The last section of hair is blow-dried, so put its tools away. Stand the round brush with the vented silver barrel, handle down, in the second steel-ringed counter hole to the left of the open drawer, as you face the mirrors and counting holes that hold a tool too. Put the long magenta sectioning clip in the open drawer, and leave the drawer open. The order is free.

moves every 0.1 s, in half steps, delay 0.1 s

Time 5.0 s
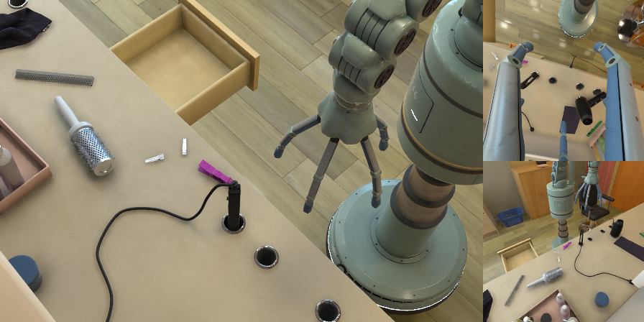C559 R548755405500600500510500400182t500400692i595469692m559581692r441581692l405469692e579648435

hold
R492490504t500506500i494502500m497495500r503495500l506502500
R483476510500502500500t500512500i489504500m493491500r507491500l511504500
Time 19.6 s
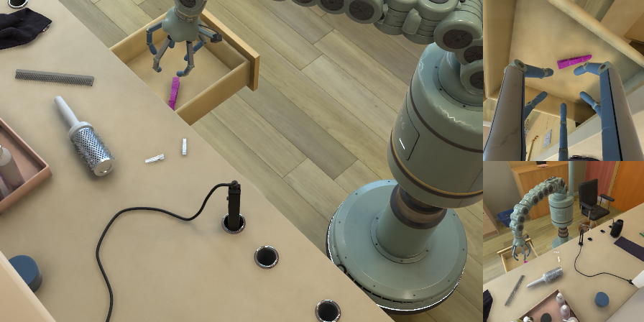C559 R462839534474596509408477469075t500456691i542486692m525535691r474535692l459487692e527743511

R481410439498470513500
R473414433499468516500t500497500i502499500m502503500r498502500l497499500
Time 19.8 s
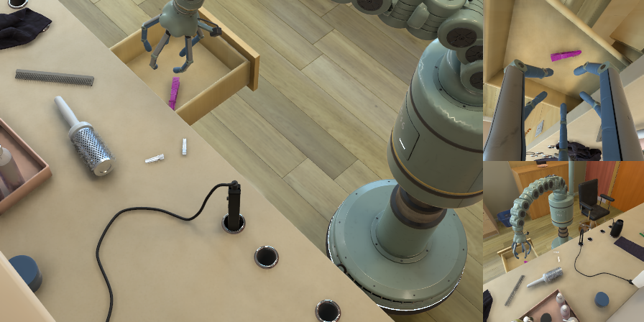C559 R459828528469595506412473461075t500456691i542486692m525535691r474535692l459487692e528733508

R473420426499466516500t500492500i507498500m505507500r495507500l492497500
R472430421496466517500t500487500i512496500m508511500r492511500l487496500
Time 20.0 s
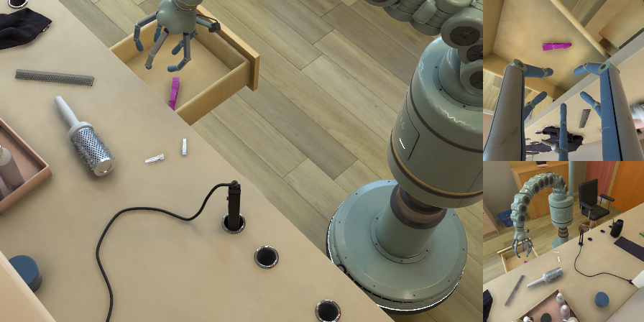C559 R456819520463593502419468451078t500454691i543486692m527537691r473536692l457486692e530725506

R469436414498466518500t500484500i516495500m510513500r490513500l484495500
R467444410498466518500t500486500i514495500m509512500r491512500l486495500
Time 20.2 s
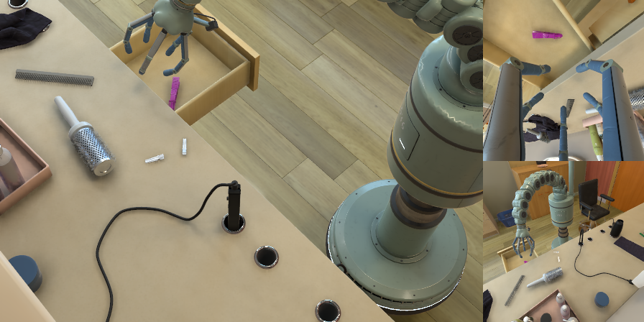C559 R453812511457590496428463442097t500445691i551483692m532544691r468544692l449483692e532719504

R465450404498466518500
R464458406498466518500
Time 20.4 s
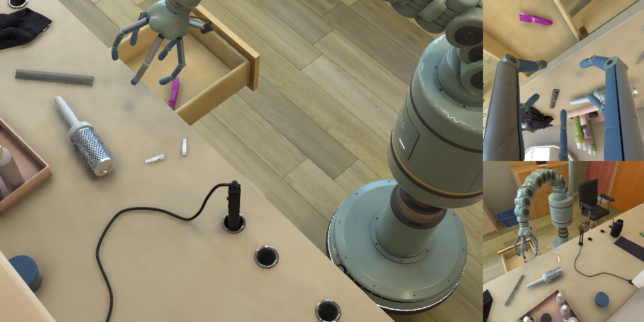C559 R448806501452587491438459433116t500436691i561480692m538552692r462552692l439480692e533715500

R463466401498466518500
R462474399498466518500
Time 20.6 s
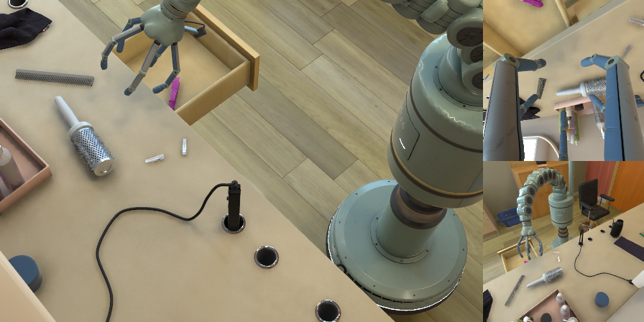C559 R444801491448584484449455426120t500434691i563480692m539554691r461554692l437480692e533714497

R462482399498466518500
R460488398498468518500
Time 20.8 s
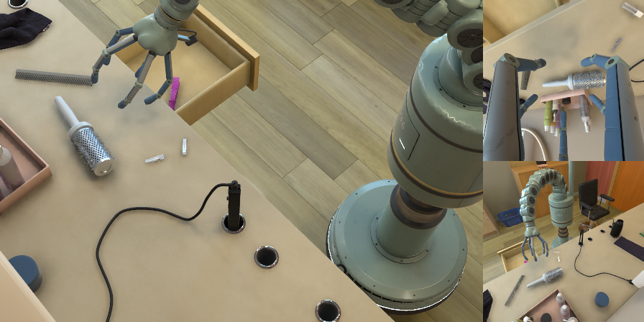C559 R440799479446581477462452421120t500434691i563480692m539554691r461554692l437480692e532715493

R459496400499472516500
R464508403498476513500
